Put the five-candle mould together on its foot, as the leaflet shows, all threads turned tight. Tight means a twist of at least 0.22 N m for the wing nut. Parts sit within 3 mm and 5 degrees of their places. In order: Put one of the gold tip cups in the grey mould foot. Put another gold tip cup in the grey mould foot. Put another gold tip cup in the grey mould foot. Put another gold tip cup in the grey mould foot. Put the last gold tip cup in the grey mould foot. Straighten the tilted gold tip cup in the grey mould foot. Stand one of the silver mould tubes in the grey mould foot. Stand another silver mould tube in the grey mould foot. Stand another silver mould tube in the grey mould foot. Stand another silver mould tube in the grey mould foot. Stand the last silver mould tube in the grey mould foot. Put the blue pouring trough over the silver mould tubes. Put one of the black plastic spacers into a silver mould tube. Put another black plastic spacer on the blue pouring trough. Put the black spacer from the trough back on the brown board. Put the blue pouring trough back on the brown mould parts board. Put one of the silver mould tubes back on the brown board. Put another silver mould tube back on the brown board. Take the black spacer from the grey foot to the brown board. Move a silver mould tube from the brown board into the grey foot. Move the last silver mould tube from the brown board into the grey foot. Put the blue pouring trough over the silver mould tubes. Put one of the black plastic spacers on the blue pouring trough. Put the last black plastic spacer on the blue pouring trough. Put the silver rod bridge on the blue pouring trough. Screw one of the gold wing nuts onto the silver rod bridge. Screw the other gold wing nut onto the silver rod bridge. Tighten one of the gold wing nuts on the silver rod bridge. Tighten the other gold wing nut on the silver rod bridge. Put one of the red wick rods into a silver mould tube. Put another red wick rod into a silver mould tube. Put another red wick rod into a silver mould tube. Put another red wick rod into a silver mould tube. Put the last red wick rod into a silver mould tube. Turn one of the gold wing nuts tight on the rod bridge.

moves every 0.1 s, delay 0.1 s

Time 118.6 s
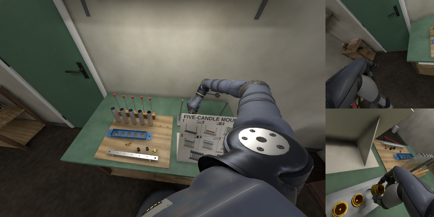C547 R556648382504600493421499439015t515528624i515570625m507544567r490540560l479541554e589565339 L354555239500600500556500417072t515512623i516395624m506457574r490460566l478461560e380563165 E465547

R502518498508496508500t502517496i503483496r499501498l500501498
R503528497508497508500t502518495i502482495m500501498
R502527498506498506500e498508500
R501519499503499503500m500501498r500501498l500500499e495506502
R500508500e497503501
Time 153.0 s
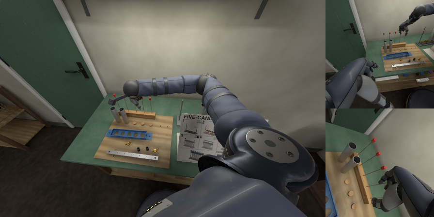C547 R460616373519598510451501587025t515519624i515575625m506544574r490541566l478539559e546565353 L379587260550587504508500400072t515512623i516395624m506457574r490460566l478461560e384583170 E465547

R449516507501482501500e466506496
R451518508501483501500e466508494
R460519508500485501500e472507494
R473519507500488501500
R485520506501492501500
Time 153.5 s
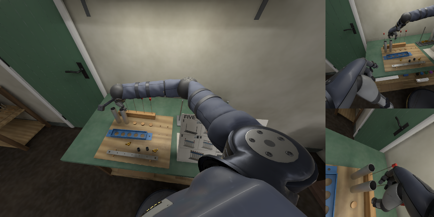C547 R435625377515598515427501568025t515519624i515575625m506544574r490541566l478539559e527569351 L380588260550587504508500400072t515512623i516395624m506457574r490460566l478461560e385584170 E465547

R495523503
R500520501500499501500
R501510500
hold
hold
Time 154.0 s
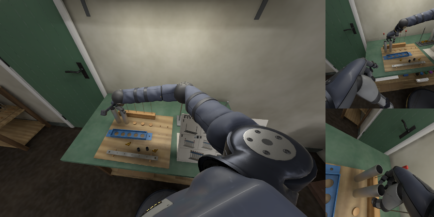C547 R432634378513598516423500564025t515519624i515575625m506544574r490541566l478539559e524573349 L379588260550587504508500400072t515512623i516395624m506457574r490460566l478461560e384584169 E465547

hold
Rt500505500i500495500
hold
Rt500505500i500495500
Rt500504500i500495500
Rt500504500i500495500
Rt501503499i501496499
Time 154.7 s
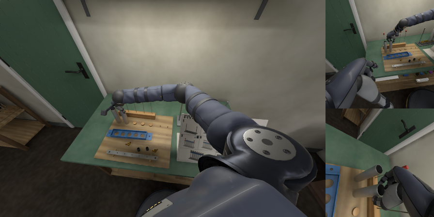C547 R432634378513598516423500564018t515524625i515570626m506544574r490541566l478539559e524573349 L379588260550587504508500400072t515512623i516395624m506457574r490460566l478461560e384584170 E465547

Rt501511497i502489497m500500498r500500498l501500499
Rt502518495i503482495m500500497r500500497l501500497
R500494500t502521494i503480494
R500484500t502521494i503479494m500500497r500500497
R504477500500502500500m500500497r500500497l500500498
R513477499500507500500m500500497l501500498
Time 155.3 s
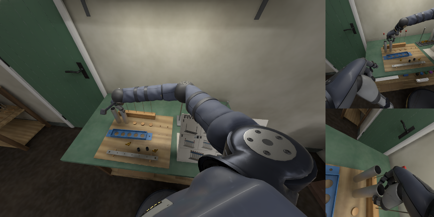C547 R432631378513598516423500564015t515525624i516568625m507544571r490540563l479539557e525572349 L379588260550587504508500400072t515512623i516395624m506457574r490460566l478461560e384584169 E465547

R526480498500512500500m500500497r500500497l500501498
R540481496500516500500m500500497l500501498e528490507
R550483494500518500500e534489507
R554485494499519499500m500500497r500501497l500501498
R555487494499520499500
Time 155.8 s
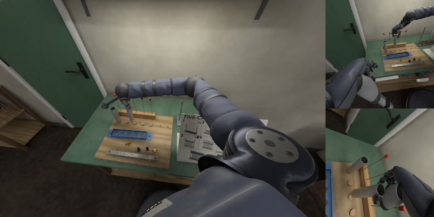C547 R448620376516598513440499580015t515525624i516568625m507544566r490540559l479540553e537567352 L379588260550587504508500400072t515512623i516395624m506457574r490460566l478461560e384583170 E465547

R555489494500520499500
R555490494500520499500m500501498r499501499l500501499
R555491494499520499500
R556492494499520499500e536494495
R556493495499519499500r500501499e537493493
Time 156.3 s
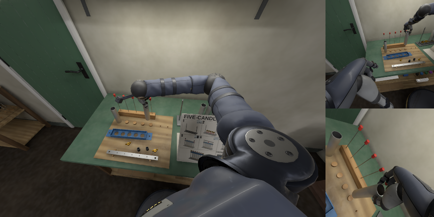C547 R477614372519598506472499596016t515525624i516568625m507545563r490542557l478542551e556565352 L379588260550587504508500400072t515512623i516395624m506457574r490460566l478461560e384583170 E465547

R556493496499520499500e537491492
R556494497499520499500
R556495499500520499500
R557496500500520500500
R557497502499520500500
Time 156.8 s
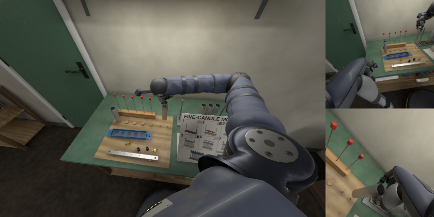C547 R507610370520598499507499600016t515525624i516568625m507545563r490543556l478542551e576561346 L379587260550587504508500400072t515512623i516395624m506457574r490460566l478461560e384583170 E465547

R557498504499519499500
R556500507499519499500
R555503510500520499500
R553507515500520500500
R549513519500519500500
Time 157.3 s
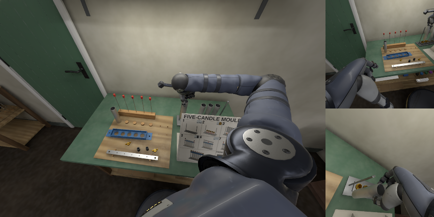C547 R537610372519598491543500590016t515525624i516568625m507545563r490543556l478542551e596557335 L379587260550587504508500400072t515512623i516395624m506457574r490460566l478461560e384583170 E465547

R541517520500517499500t504521494
R530520518500514499500
R518521513500510500500
R508522506500506500500
R502517502
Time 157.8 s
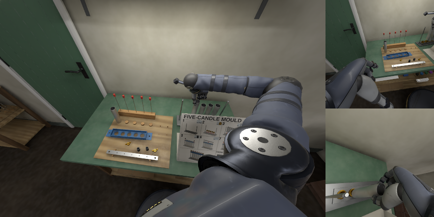C547 R556619381515598486566501575016t517525624i516568625m507545563r490543556l478542551e601556330 L379587260550587504508500400072t515512623i516395624m506457574r490460566l478461560e384583169 E465547

R500508500501501499500
R500501500
R500499500500500500500t501521494
R500499500
hold
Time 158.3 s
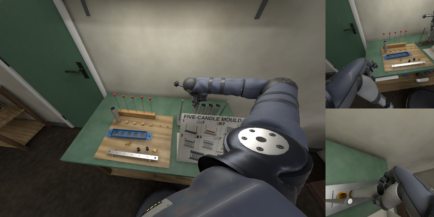C547 R557624382516598486568500573016t517525624i516568625m507545563r490543556l478542551e600558330 L379587260550587504508500400072t515512623i516395624m506457574r490460566l478461560e384583170 E465547

R500500499
R501501498
R502501498
R501501499
R500502499
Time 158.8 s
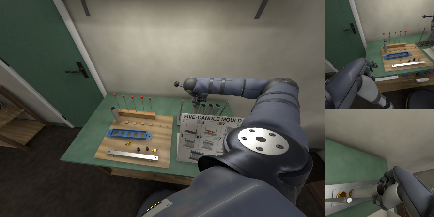C547 R557624381516598486568500573016t517525624i516568625m507545563r490543556l478542551e601558330 L379587260550587504508500400072t515512623i516395624m506457574r490460566l478461560e384583170 E465547

R500503499
R500504500
R500504500
R500505500
R500507500
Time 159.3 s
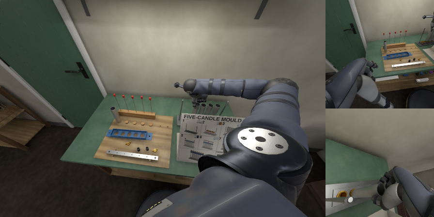C547 R557625381515598486568500573016t516525624i516568625m507545563r490543556l478542551e601558330 L379587260550587504508500400072t515512623i516395624m506457574r490460566l478461560e384583170 E465547

R501507500
hold
hold
hold
hold
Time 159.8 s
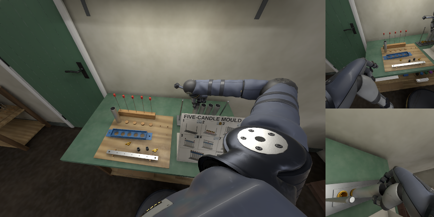C547 R557627381516598486568500573016t516525624i516567625m507545563r490543556l478542551e600558330 L379587260550587504508500400072t515512623i516395624m506457574r490460566l478461560e384583170 E465547

hold
R500498501
R500494500
R501495500
hold
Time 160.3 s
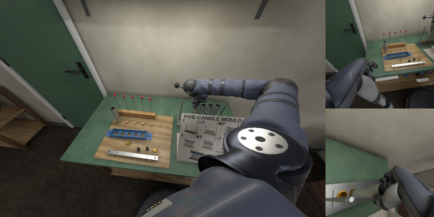C547 R557626381516598486568500573016t516525624i516567625m507545563r490543556l478542551e600558330 L379587260550587504508500400072t515512623i516395624m506457574r490460566l478461560e384583169 E465547

hold
R500499500
hold
hold
R500500500
R500501501
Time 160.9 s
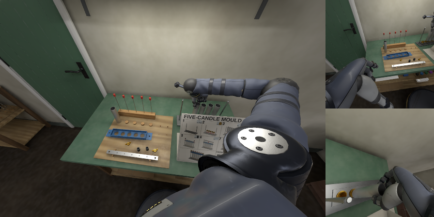C547 R557625381516598486568500573016t516525624i516567625m507545563r490543556l478542551e601558330 L379587260550587504508500400072t515512623i516395624m506457574r490460566l478461560e384583169 E465547

R500502501
R500502501
R500503500e500496501
R500503500
R499503500
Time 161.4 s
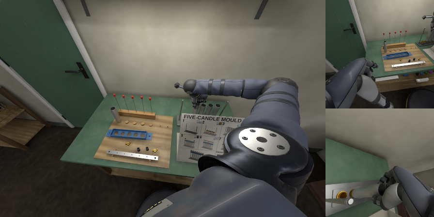C547 R558627381516598486568500573016t516525624i516567625m507545563r490543556l478542551e600558330 L379588260550587504508500400072t515512623i516395624m506457574r490460566l478461560e384583169 E465547

R499505500
R500505500
R500504500
hold
R500501499
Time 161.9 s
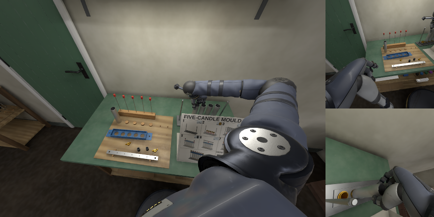C547 R557629382515598486568500573016t516525624i516567625m507545563r490543556l478542551e600558331 L379588260550587504508500400072t515512623i516395624m506457574r490460566l478461560e384583170 E465547

hold
R501501500
Rt501516496i501485495
Rt500505499i500495499
Rt500499500i500501500
Rt500498500i501502500
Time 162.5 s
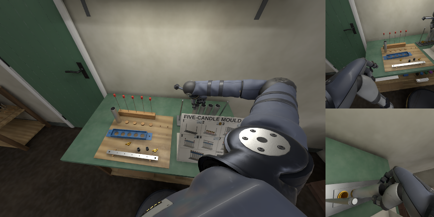C547 R557629382515598486568500573016t516525624i515568625m507545563r490543556l478542551e600558331 L379588260550587504508500400072t515512623i516395624m506457574r490460566l478461560e384583170 E465547

Rt500497500i501503500
Rt500496500i500504500
Rt500496500i500504500m500499505r500500503l501498503
Rt499497500i499503500m500499506r500499504l500499503
R500498500m500500506r500498507l501498505
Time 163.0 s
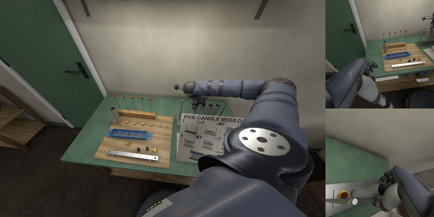C547 R557629381516598486568500573024t516520624i516573625m507545564r490543557l478542552e600558331 L379588260550587504508500400072t515512623i516395624m506457574r490460566l478461560e384583170 E465547

R499491500m500500506r500499504l500499503
R497481500500498500500m500500505r500501503
R488474501500493500500m500499504r500500502l500500502
R477472501500489500500r500500502
R464472501500485500500
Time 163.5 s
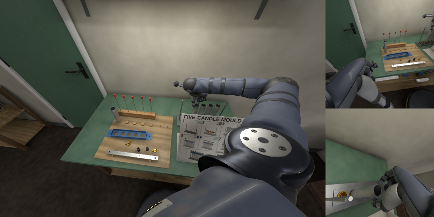C547 R555622382516598486565500576025t515519624i515574625m507544573r490542563l478540557e600557331 L379588260550587504508500400072t515512623i516395624m506457574r490460566l478461560e384583170 E465547

R456474501500482500500r500500502l500500502
R451478501500481500500r500499501
R450482500500482500500r500499501l501500501
R449485499500482500500
R448487498500482500500e472502518
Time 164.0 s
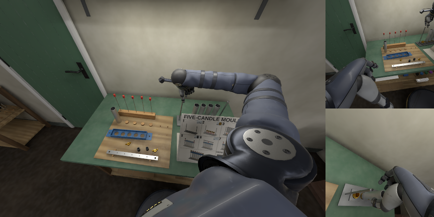C547 R533609383520598492538500592025t515519624i515574625m507543574r490540566l478540559e591558338 L379588260550587504508500400072t515512623i516395624m506457574r490460566l478461560e384583170 E465547

R448490498500481500500l500499500e470501517
R447493498500481501500e468500516
R447496497500482501500
R447497497500482500500
R447500496500482500500
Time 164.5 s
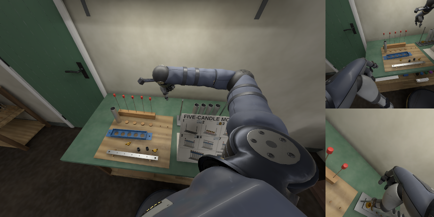C547 R504604382521598499505500600025t515519624i515574625m507543574r490540566l479539559e574559348 L379588260550587504508500400072t515512623i516395624m506457574r490460566l478461560e384583170 E465547

R447502496500481501500
R448505496500481501500
R448506497500482501500e465501506
R448509497500482500500
R448510497501481501500
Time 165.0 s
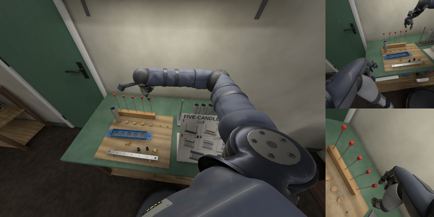C547 R476606381520598505471501596025t515519624i515574625m507543574r490540566l479539559e555561353 L379588260550587504508500400072t515512623i516395624m506457574r490460566l478461560e384583170 E465547

R449512496501481501500
R449513497500482501500
R450514498500482501500
R450516499500481501500e467504496
R450518499501481501500
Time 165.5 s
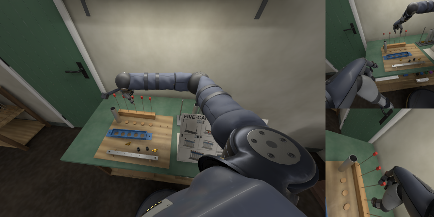C547 R448612379517598512441501580025t515519624i515574625m507543574r490540566l479539559e536564353 L379587260550587504508500400072t515512623i516395624m506457574r490460566l478461560e384583170 E465547

R451519500501482501500
R454522500500482501500
R458523501500483501500
R469523501500488501500
R480521501500492501500
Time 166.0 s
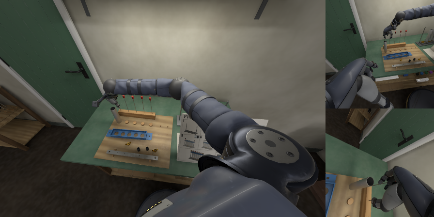C547 R422623380512598517417501556025t515519624i515574625m507543574r490540566l479539559e517569348 L379588260550587504508500400072t515512623i516395624m506457574r490460566l478461560e384583170 E465547

R491522501
R498522500
R501514500
hold
hold
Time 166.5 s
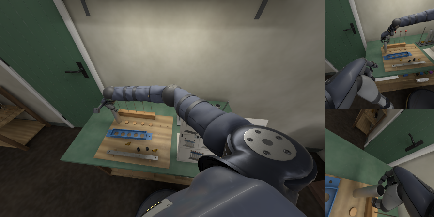C547 R417633380511598517413501550025t515519624i515574625m507543574r490540566l479539559e511574344 L379588260550587504508500400072t515512623i516395624m506457574r490460566l478461560e384583170 E465547

R501500500
Rt500504500i500496500
Rt500505500i500495500
Ri500495500
Rt500504500i500495500
Rt500504500i500495500
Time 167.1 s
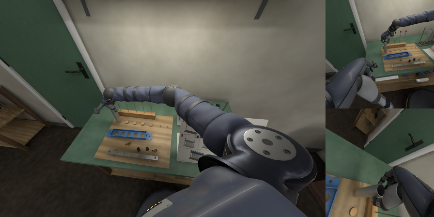C547 R417633380510598517414500550019t515523624i515570626m507543574r490540566l479539559e511574344 L379588260550587504508500400072t515512623i516395624m506457574r490460566l478461560e384583170 E465547

Rt500503499i500496499
Rt501511498i502488497m500500498r500500498l500501498
Rt502519495i503481494m500500497r500500497l501500497
R500498500t502521494i503480493m500500497l501501497
R500488500t501522494i502479493m500500497r500500497l501501497
R501475499m500500497r500500497e503484506
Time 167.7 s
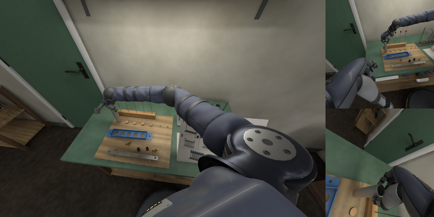C547 R417633380511598517414500550016t515525624i516567625m507543571r490540563l479539556e511574344 L379588260550587504508500400072t515512623i516395624m506457574r490460566l478461560e384583170 E465547

R508467496t502521494m500500497l500500498
R517464492i503480494m500500497r500500497l500500498
R529465488500504500500
R539468485500509500500m500500497r500501497l500501498
R546473483500513500500
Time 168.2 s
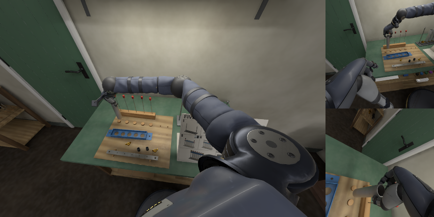C547 R426616376511598518416500554015t515525624i515567625m507543566r490540559l479540553e520566349 L379588260550587504508500400072t515512623i516395624m506457574r490460566l478461560e384583170 E465547

R549477483499515500500
R551482484499515499500m500501498r500501499l500501499e536490506
R552485485499515499500e536491504
R553488486499516499500e535493502
R554490488499516499500t501521494m500501499r499501499l500500499e536495500
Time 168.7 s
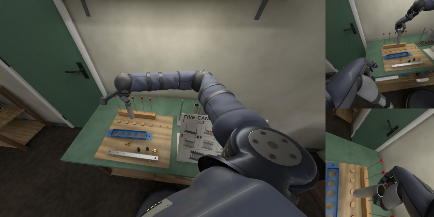C547 R452605367514598514433499574016t515525624i515568625m507544563r490542557l478542551e541562353 L379588260550587504508500400072t515512623i516395624m506457574r490460566l478461560e384583170 E465547

R555492490499516499500e537495498
R556494492499515499500
R556496494500515499500
R557498495500516499500
R557500498499516499500
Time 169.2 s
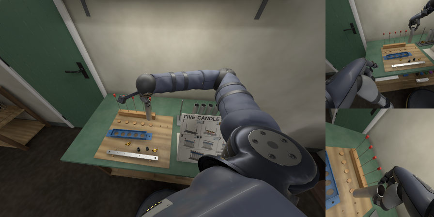C547 R482602362518598510456499590016t515525624i515568625m507545562r490542556l478542551e561559351 L379588260550587504508500400072t515512623i516395624m506457574r490460566l478461560e384583170 E465547

R557502501499516499500
R557504504499515499500
R556505507500515499500
R554507510500515500500
R553509514500515500500
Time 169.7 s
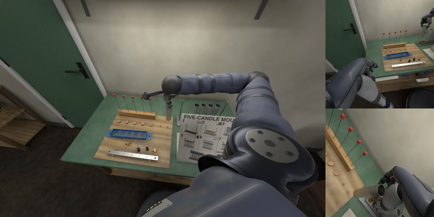C547 R512604363520598504483500598016t515525624i515568625m507545562r490542556l478542551e585558342 L379588260550587504508500400072t515512623i516395624m506457574r490460566l478461560e384583170 E465547

R552512518499515499500
R549514522499515499500
R545518527500515500500
R540521529500515500500
R529523527500513500500
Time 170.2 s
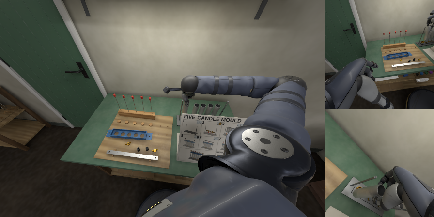C547 R538612374520598497510501599016t515525624i515568625m507545562r490542556l478542551e602555329 L379588260550587504508500400072t515512623i516395624m506457574r490460566l478461560e384583170 E465547

R517523522501510500500
R508523513501506499500
R503522505
R500513501
R500504500
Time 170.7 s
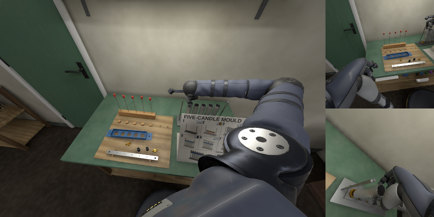C547 R545624382520598494523501597016t515525624i515568625m507545562r490542556l478542551e602557329 L379588260550587504508500400072t515512623i516395624m506457574r490460566l478461560e384583169 E465547

hold
hold
R499502499
R499503499
R500504500
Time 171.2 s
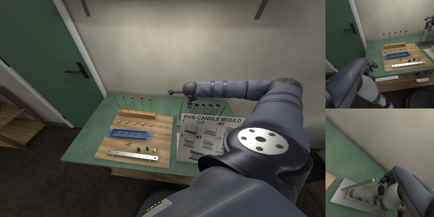C547 R545625382520598495523500597016t515525624i515568625m507545562r490542556l478542551e602557329 L379588260550587504508500400072t515512623i516395624m506457574r490460566l478461560e384583170 E465547

R500504500
R500504500
R500505499
R500507499
R500508500
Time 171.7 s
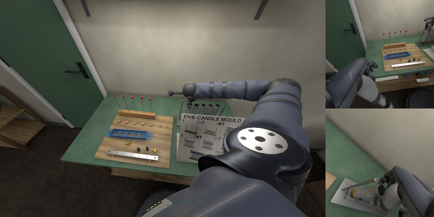C547 R545626383520598495523500597016t514525624i515568625m507545562r490542556l478542551e602557330 L379588260550587504508500400072t515512623i516395624m506457574r490460566l478461560e384583170 E465547

R501507500
hold
hold
hold
R500499499
R500494499
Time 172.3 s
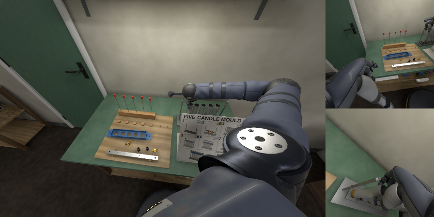C547 R545627383520598495523500597015t513526624i515567625m507545562r490542556l478542551e601558330 L379588260550587504508500400072t515512623i516395624m506457574r490460566l478461560e384584170 E465547

R499494500
hold
R499499500
hold
hold
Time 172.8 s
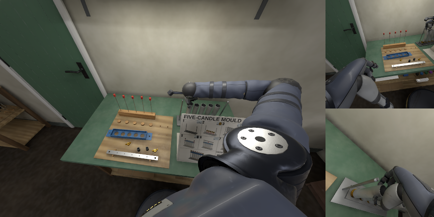C547 R545625382520598495523500597015t514525624i515567625m507545562r490542556l478542551e602557329 L379588260550587504508500400072t515512623i516395624m506457574r490460566l478461560e384583170 E465547

hold
R499500501
R498501501e498498503
R499501501t504520494r500501500
R499501501
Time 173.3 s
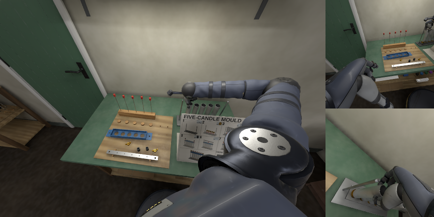C547 R544626383520598495523500597015t514525624i515567625m507545562r490542556l478542551e601557330 L379588260550587504508500400072t515512623i516395624m506457574r490460566l478461560e384583170 E465547

R500503500
R500504500
R501504500
R501506500
R501507500
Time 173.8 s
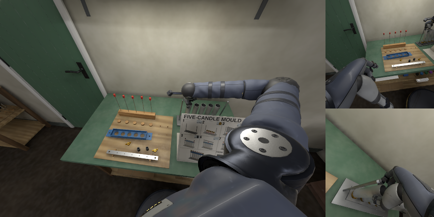C547 R544627383520598495523500597015t516526624i515567625m507545562r490543556l478542551e601557331 L379588260550587504508500400072t515512623i516395624m506457574r490460566l478461560e384583170 E465547

R501508499
R502508499t501520495
hold
hold
R501500500
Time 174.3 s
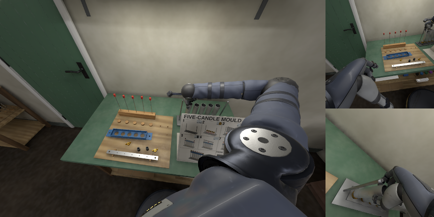C547 R544628383520598496523500597015t516526624i515567625m507545562r490543556l478542551e600557331 L379588260550587504508500400072t515512623i516395624m506457574r490460566l478461560e384583170 E465547

R502496500
R503496500
R504497500
hold
hold
